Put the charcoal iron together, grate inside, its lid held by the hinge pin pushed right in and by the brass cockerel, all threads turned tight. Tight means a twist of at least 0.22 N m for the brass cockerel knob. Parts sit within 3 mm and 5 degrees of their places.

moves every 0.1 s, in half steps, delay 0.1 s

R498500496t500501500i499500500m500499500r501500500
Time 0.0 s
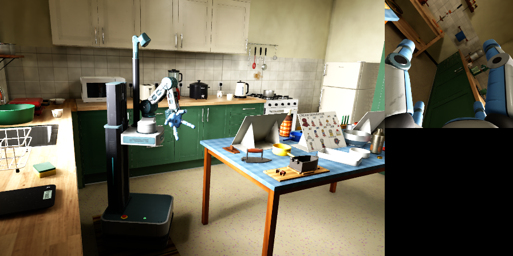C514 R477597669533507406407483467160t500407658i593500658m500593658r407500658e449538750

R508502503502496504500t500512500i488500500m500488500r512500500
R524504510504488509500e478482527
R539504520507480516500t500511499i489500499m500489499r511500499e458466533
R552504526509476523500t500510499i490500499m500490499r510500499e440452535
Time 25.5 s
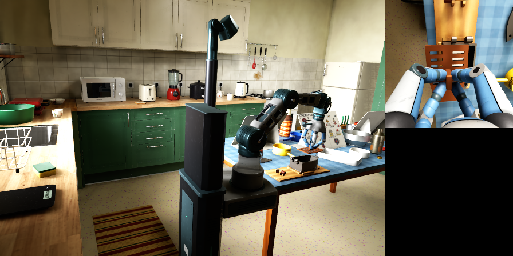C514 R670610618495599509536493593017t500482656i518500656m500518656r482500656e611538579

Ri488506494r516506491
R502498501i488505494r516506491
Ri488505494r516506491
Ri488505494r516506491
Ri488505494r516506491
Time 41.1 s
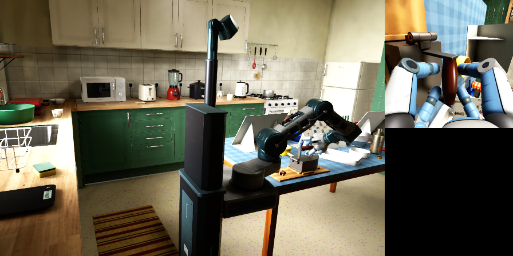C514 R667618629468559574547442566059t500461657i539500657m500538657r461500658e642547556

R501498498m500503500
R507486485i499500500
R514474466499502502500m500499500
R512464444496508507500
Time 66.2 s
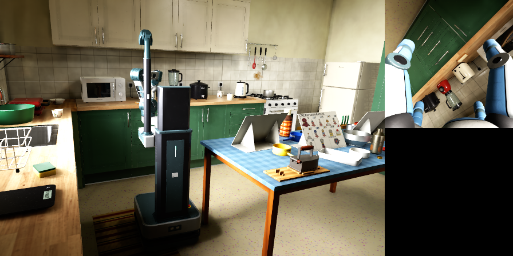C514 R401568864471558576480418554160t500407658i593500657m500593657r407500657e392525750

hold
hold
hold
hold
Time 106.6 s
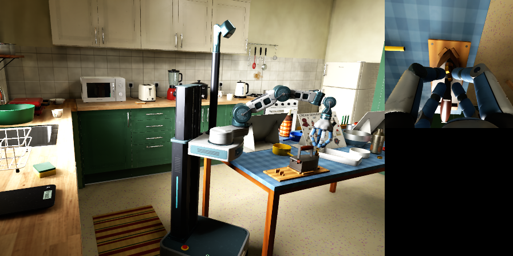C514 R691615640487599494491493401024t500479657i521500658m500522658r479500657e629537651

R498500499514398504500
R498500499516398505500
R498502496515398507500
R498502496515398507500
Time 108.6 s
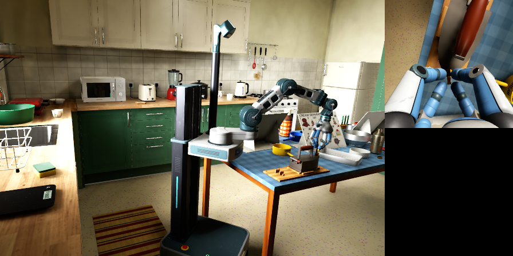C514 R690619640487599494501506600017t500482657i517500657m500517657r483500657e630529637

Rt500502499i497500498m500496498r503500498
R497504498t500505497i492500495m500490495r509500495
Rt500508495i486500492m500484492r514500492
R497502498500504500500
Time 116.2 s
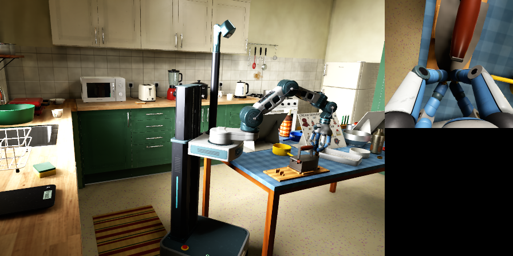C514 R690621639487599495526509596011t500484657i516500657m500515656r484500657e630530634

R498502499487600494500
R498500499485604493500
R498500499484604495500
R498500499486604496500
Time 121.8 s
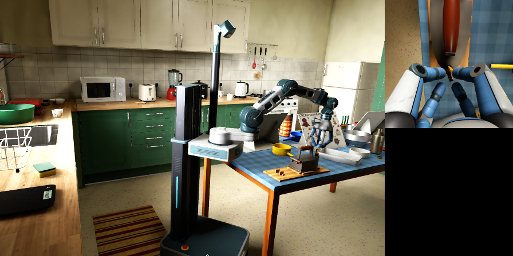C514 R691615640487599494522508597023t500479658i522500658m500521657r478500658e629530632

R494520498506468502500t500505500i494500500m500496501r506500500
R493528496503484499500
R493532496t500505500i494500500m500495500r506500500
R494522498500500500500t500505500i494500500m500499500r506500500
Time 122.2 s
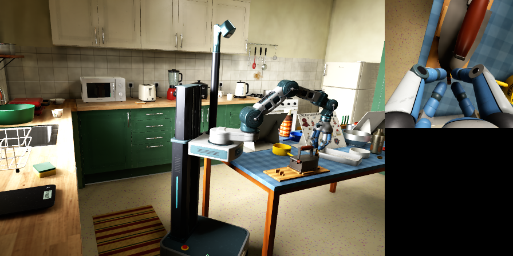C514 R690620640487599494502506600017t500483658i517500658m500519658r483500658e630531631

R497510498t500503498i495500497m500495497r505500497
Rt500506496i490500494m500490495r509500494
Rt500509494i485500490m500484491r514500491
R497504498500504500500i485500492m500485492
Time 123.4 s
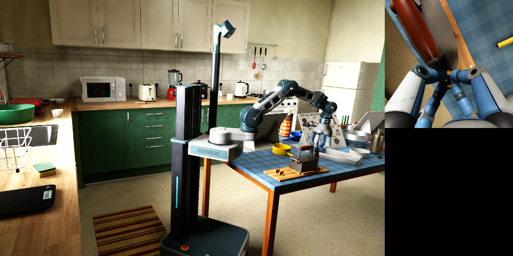C514 R690621639487599495584514552013t500484656i515500657m500516657r485500657e630530635

R498502499487602494500
R497502501485602493500
R497502501485604493500
R498502499487604494500i488499494m500487494
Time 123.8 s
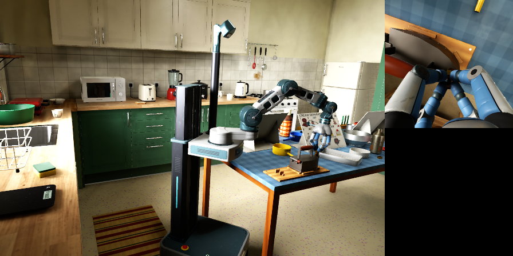C514 R690621639487599495597512477013t500484656i514500656m500516657r485500657e630530637

R498502499487602494500
R498502499484602495500
R498502499484602495500
R498502499484602495500
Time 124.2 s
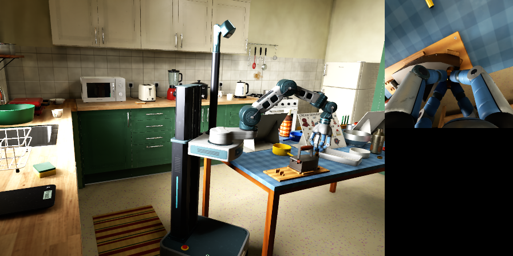C514 R690621639487599495553503415013t500484656i514500656m500516657r485500657e630530640

R498502499484602495500
R498502499484602495500
R498502499485602493500
R498502499485602493500
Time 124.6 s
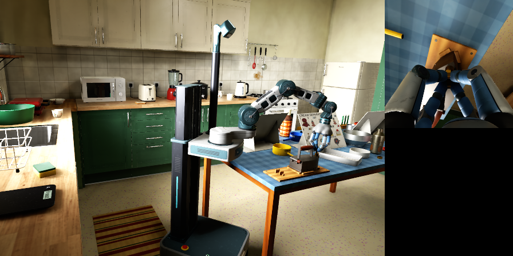C514 R690621639487599495480492402012t500485656i514500656m500516657r485500657e630531643

R498502499486604496500
R498502499486602496500i488499494m500485492r512499494
R498502499488592497500e505524529
R497502498488582497500
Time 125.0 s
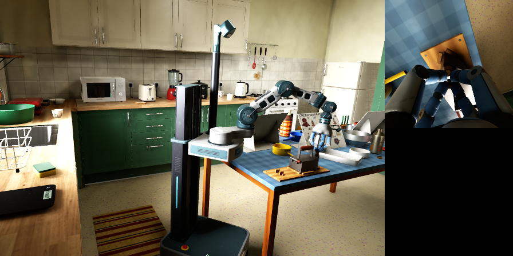C514 R690621639488599495419487442014t500485656i515500657m500517658r487500656e629533646

R496502500489570498500
R496502500492560497500
R496502500494550498500
R496502500494540498500
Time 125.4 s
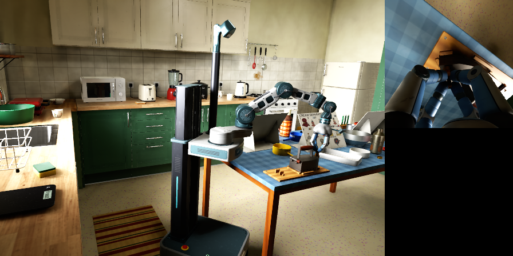C514 R690621639487599495402487488014t500485656i515500657m500517658r487500656e629534648

R496502500496524500500t500508497i487499493m500484491r510499495
hold
R496502500500504500500
hold
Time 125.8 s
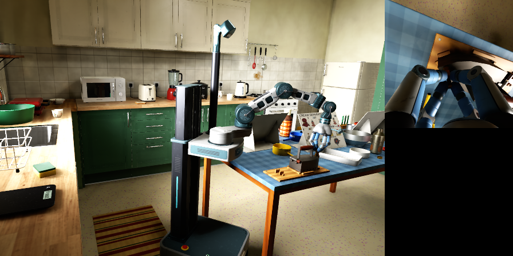C514 R690621639487599494401487501014t500484656i515500657m500517658r487500656e629534648

hold
hold
hold
hold
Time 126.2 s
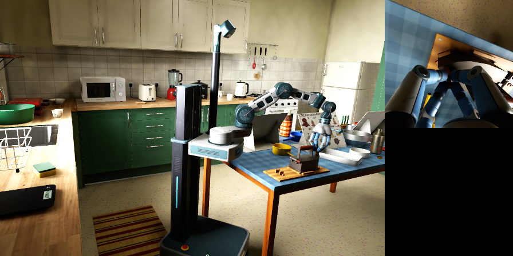C514 R690621639488599495401488501014t500484657i515500657m500517658r487500656e629534648

Re506522520
R497502498e505536529
Rm501483490r509499495e506544532
Re506548532
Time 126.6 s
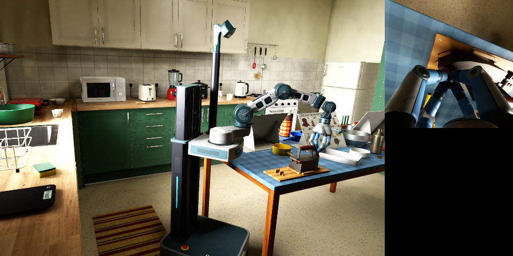C514 R690621639487599495401487501014t500484657i515500657m500517658r487500656e628539651

Re507548530
Re512544526
Re513540525
Re517534522
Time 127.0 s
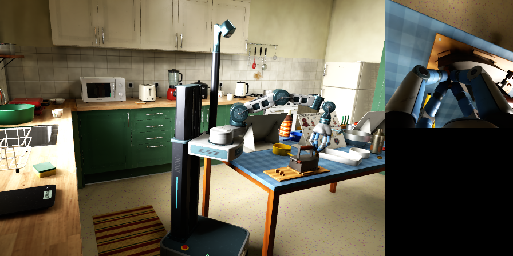C514 R690621639487599495401487501014t500484657i515500657m500517658r487500656e628548655

Rt500506497i490500495m501487493r506500497e519526519
R496502500499496502500t500502499i497500498m500495498r502500499
R496502500501490503500t500499500i501500500m500501500r499500500
R496502500502492501500t500497500i503500500m500503500r497500500
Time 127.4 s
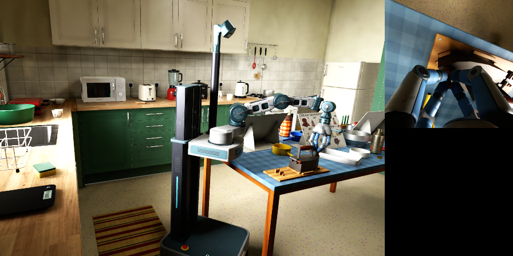C514 R690621639487599495401487498014t500484657i516500657m500518658r486500656e630551656

R497498498500498500500t500495500i504500500m500505500r496500500
R500478496
R505456489502498501500r498500500
R506450471508476503500i502500500r497500501
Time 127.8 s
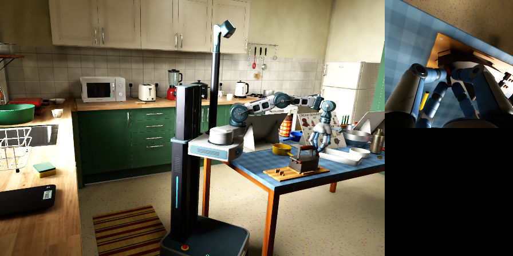C514 R691618639487599494401487495024t500479657i520500657m500522658r482500656e631546655

R507460452514454504500t500499501i502500500r497500501
R507476443517442506500i502500500r497500501
R506490445520438506500r497500501
R504498448522436502500t500499500i501500500
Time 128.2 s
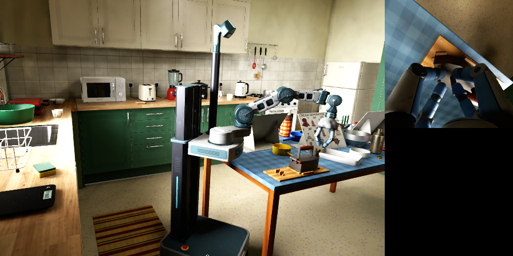C514 R693610630484599499409485461026t500478657i522500657m500523658r479500657e633541642

R501500453523436501500
R497502456522438499500
R494504456522438499500
R489504458523438498500
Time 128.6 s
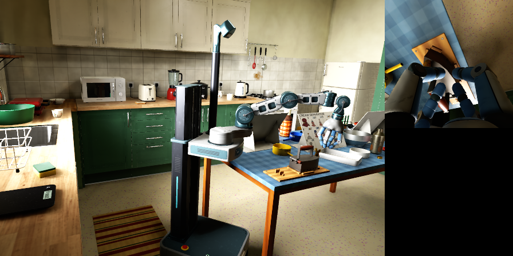C514 R694609620482598507438494422026t500477657i522500657m500523658r478500657e636551634

R484504462522438495500
R481506467523438493500e505520484
R478508472523436493500e503510488
R476508471523436493500e501508487
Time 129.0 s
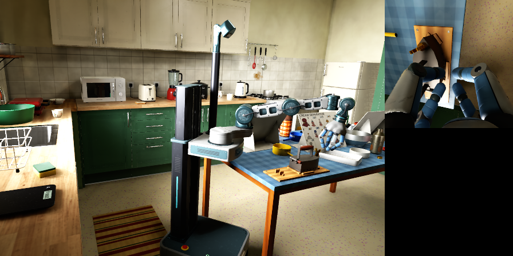C514 R690610613480597515481511403026t500477657i522500657m500523658r478500657e637557628

R472508473523438491500e498504492
R469508478524438489500e492502497
R468508482524436489500e494500498
R470510481522438488500e498502496
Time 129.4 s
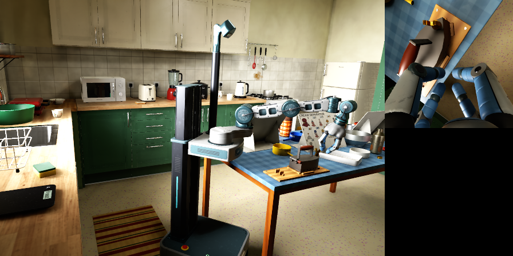C514 R685611608479595522528527408026t500477657i522500657m500523658r478500657e635558625

R471510479523438486500e492504497
R468508480524438484500e493500496
R468508480524440484500e494500494
R469508478523440482500e490500496
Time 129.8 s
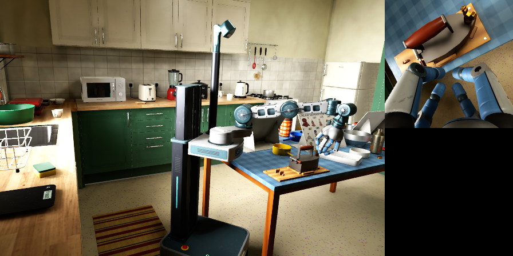C514 R678613604478593529568535436026t500477657i522500657m500523658r478500657e633559621

R466510479524440480500t500494500i506500500m500506499r494500500e492502495
R466510479524440480500e492496495
R464510478524440477500m500505500e493498493
R462510474524442477500m500502500e489502491
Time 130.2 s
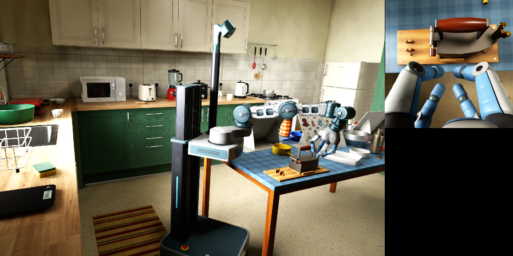C514 R671614600478591535593531479036t500472657i527500657m500527657r473500658e630559618

R458512473525444476500e485506490
R456512472523446474500e484500492
R456512472522450473500e484498492
R461510475518460478500e485500493
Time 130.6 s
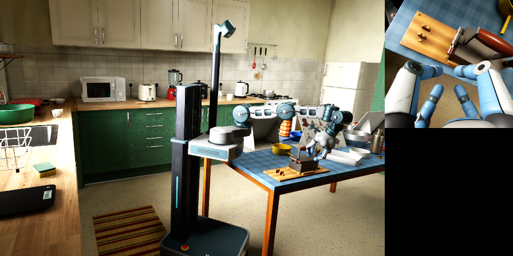C514 R662617594479588543597512522038t500471657i528500657m500528657r472500658e626560613

R469508478512472484500e487498499
R482506487505486492500
hold
R498502499
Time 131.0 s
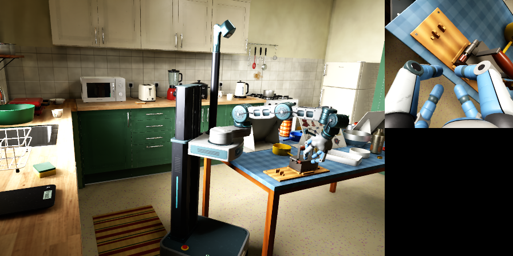C514 R657618591481587546592500539038t500471657i528500657m500528657r472500658e624560611

hold
R497504501
R492520509
R484540518
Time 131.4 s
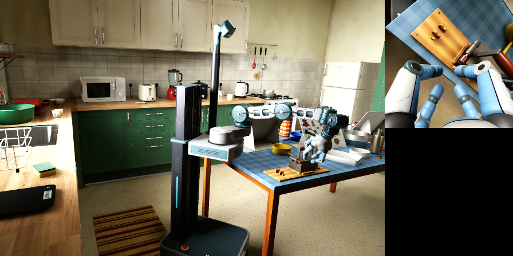C514 R657618591481587546592500539038t500471657i528500657m500528657r472500658e623561612

R477556526502502501500
R473564532
R473550535500502500500
R478528536
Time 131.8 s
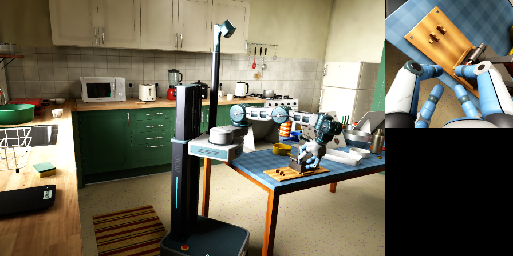C514 R652630598481586547592500538038t500471657i528500657m500528657r472500658e620569618

R485512528
R490506520
R493502515
R494500513
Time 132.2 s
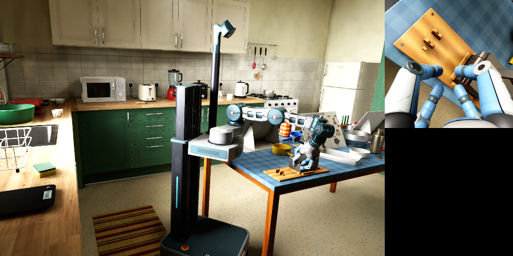C514 R649632604481587546593500537038t500471657i528500657m500528657r472500658e617569623

R494500513
R494502510
R496502507
hold
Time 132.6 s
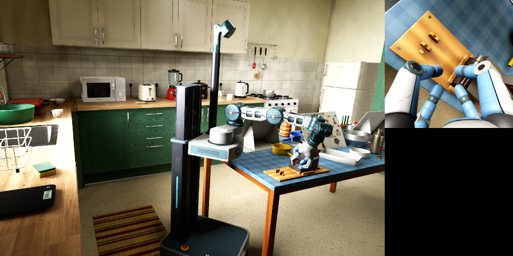C514 R648632606481587546593500537039t500471657i528500657m500529657r472500658e616569624

hold
R504498486
R513490468t500494500i507500500m500506500r493500500
R518472450t500484500i516500500m500516500r484500500
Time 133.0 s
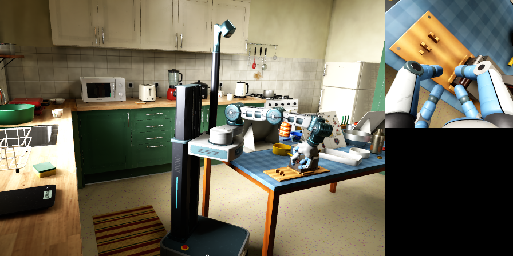C514 R649632604481587546593500537039t500471657i528500657m500529657r472500658e618568622

R515454446i515500500r485500500
R511440453500502500500
R508434460
R508442469r498500500
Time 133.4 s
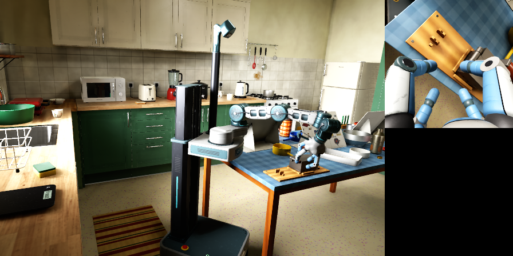C514 R652621594481586546593501537069t500456657i543500657m500544657r457500658e620559614

R504460479
R500480488
hold
hold
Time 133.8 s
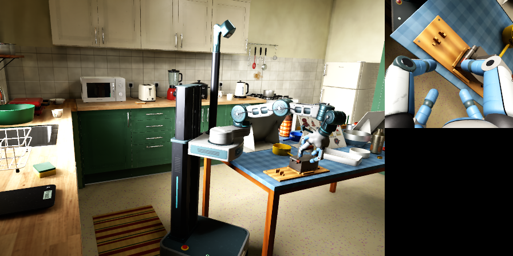C514 R653613590481586546593501537070t500455657i544500657m500545657r456500658e620555611

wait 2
R501502498
hold
R501502498
hold
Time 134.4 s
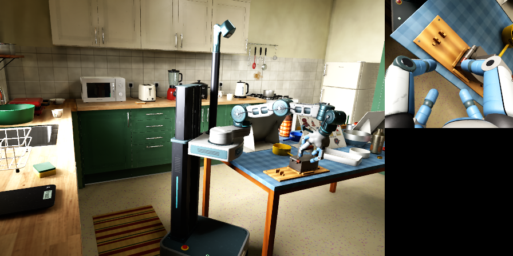C514 R653613590481586547593501537070t500455657i544500657m500545657r456500658e621555611

hold
hold
hold
hold
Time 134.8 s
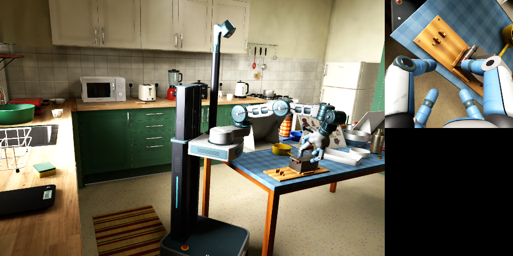C514 R653613590481586547593501537070t500455657i544500657m500545657r456500658e621555611

hold
hold
hold
hold
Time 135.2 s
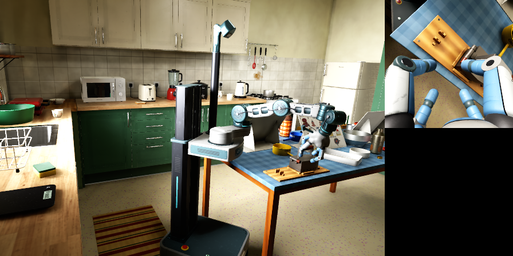C514 R653613590481586547593501537070t500455657i544500657m500545657r456500658e621555611

done
